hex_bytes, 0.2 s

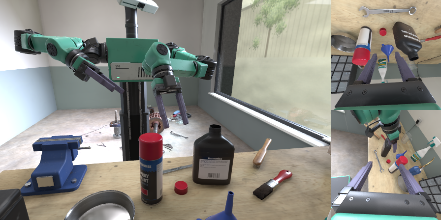R -159 95 557, 81 55 -21, -6 -27 -96, 80. L 32 180 481, 25 83 -50, 90 -2 43, 53. Camera 375, 0 28 96, 100 -1 0

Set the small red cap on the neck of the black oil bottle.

7B58078477D28DD9920009117BFA217E67C27E0566
